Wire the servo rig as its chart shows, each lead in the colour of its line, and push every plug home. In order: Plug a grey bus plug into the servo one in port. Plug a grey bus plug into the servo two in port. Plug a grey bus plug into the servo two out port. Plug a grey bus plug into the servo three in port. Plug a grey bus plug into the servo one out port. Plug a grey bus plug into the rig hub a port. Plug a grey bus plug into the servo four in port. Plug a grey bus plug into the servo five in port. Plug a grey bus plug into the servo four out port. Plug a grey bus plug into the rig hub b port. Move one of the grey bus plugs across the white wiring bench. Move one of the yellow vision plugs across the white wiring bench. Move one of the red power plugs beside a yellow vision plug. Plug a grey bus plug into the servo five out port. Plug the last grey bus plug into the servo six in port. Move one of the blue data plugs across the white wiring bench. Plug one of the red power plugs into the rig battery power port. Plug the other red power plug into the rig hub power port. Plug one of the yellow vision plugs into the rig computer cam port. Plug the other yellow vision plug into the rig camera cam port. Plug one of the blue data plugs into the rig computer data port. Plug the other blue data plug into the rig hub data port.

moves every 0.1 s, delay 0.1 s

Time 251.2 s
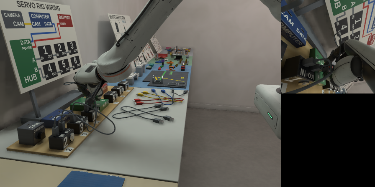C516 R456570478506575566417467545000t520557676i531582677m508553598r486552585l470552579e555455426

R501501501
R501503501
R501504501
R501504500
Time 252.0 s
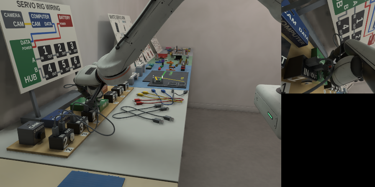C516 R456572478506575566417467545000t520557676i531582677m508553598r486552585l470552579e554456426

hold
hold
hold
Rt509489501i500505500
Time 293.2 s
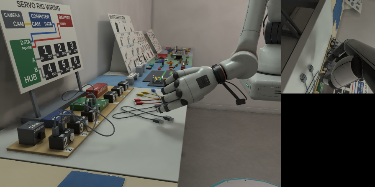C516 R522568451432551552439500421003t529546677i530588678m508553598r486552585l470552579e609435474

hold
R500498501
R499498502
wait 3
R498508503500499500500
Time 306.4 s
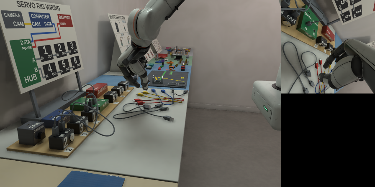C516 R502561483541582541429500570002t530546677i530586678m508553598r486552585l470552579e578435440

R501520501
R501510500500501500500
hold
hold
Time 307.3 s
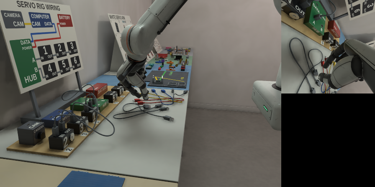C516 R503569484547578541430505572002t530546677i530586678m508553598r486552585l470552579e572440440

R505516508499499488500
R504515506499499490500
R503514504499499494500
R502513502
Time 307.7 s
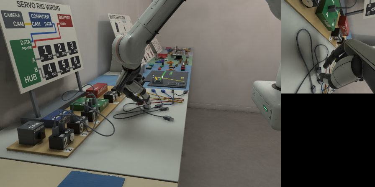C516 R505575487560569540432518571002t530546677i530586678m508553598r486552585l470552579e565447442

R501508501
hold
hold
hold
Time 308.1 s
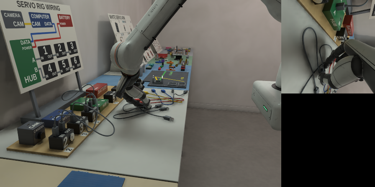C516 R505579487561568540432520570002t530546677i530586678m508553598r486552585l470552579e563450442

Rt497505500i500497500
Rt499514496i501494498
Rt499514496i501494498
Rt501514496i501494498
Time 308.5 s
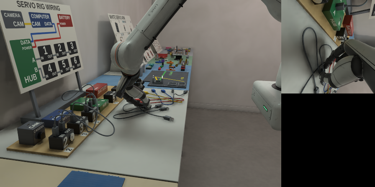C516 R505579487561568540431519570000t528553676i531583677m508553598r486552585l470552579e563450442

Rt501514495
Rt502513495
hold
Rt502511496
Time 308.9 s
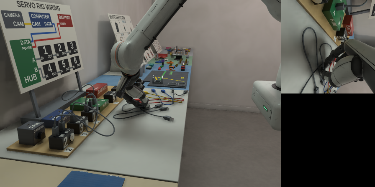C516 R505579487561568540431519570000t529556675i532585678m508553598r486552585l470552579e563450442

Rt502510496
hold
hold
hold
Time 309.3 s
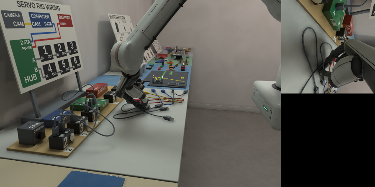C516 R505579487561568540431519570000t530556674i532585678m508553598r486552585l470552579e563450442

R501495500t502510496
R501491500
R501492500
hold
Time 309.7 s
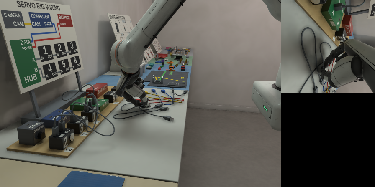C516 R505577487561568540431519570000t531556674i532585678m508553598r486552585l470552579e564449442

hold
hold
Rt495519494i498489496
Rt493520493
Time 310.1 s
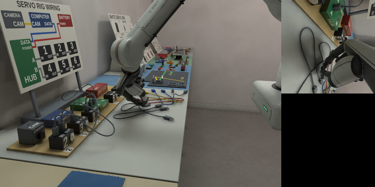C516 R505577487561568540431519570000t531557674i532585678m508553598r486552585l470552579e564448442

Rt493520493
Rt497517494i498486496
Rt504513495
Rt510510496i498486496
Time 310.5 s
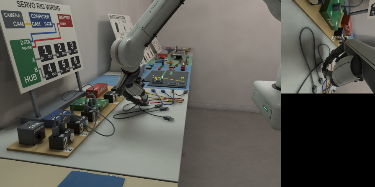C516 R505577487561568540432519570000t521562673i531588679m508553598r486552585l470552579e564448442

Rt514509496
hold
hold
hold
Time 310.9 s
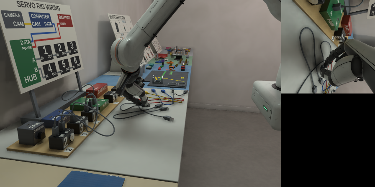C516 R505577487561568540431519570000t532559674i531587679m508553598r486552585l470552579e564448442

hold
R497488499502498500500
R494479497504495500500
R496482498508491500500
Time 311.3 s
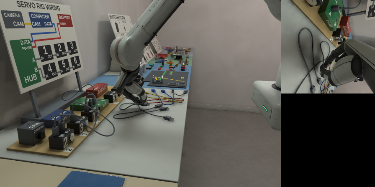C516 R504573487560568543430518569000t533559674i531587679m508553598r486552585l470552579e564448442

R501493501511488500500
R502497503512486500500
R502497504512485500500
R503497504511485501500
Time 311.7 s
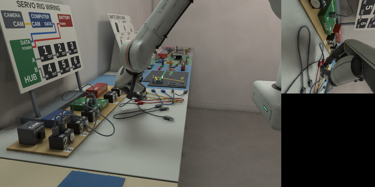C516 R503569489548558566417506555000t533559674i531587679m508553598r486552585l470552579e567445437

R504498505510484501500
R504497506509484501500
R504496507509483501500
R504496508507483502500
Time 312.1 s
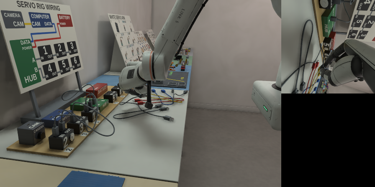C516 R502567492528548583406498533000t533559674i531587679m508553598r486552585l470552579e569443436

R504496509505483503500
R504495511503482504500
R504495513502482504500
R503495515500483505500
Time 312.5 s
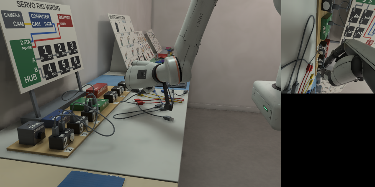C516 R502565496502543590401492506000t533559674i531587679m508553598r486552585l470552579e573439441

R502496517497483506500
R502495519494483507500
R502495520492484508500
R501495520491485509500
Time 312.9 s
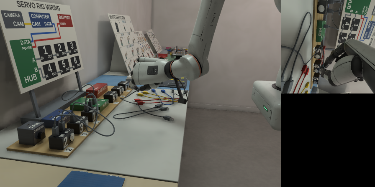C516 R500564503475549584403482482000t533559674i531587679m508553598r486552585l470552579e579435453

R500496521490486508500
R499495522490486507500
R499495523490486507500
R499495522490485506500
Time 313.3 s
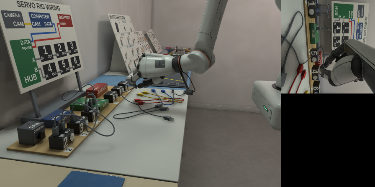C516 R498562510453556568412468465000t533559674i531587679m508553598r486552585l470552579e585434467

R499495523490484505500
R498496523491484504500
R498497522493483502500
R498501519495482500500
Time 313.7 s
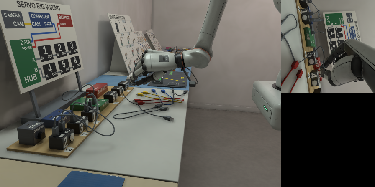C516 R496561517436561547424459449000t533559674i531587679m508553598r486552585l470552579e591437481

R498505518497482498500
R498508516498482496500
R497507514500483495500
R497506512502483494500
